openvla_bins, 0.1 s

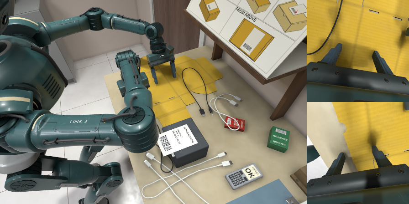R -63 -5 810, 12 64 76, 92 -36 15, 70. L 54 -109 894, 24 88 40, -92 34 -19, 80. Base. Camera 624, -8 -65 -75

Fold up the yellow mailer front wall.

128 128 128 128 128 128 163 128 128 128 128 128 128 185 128 128 128
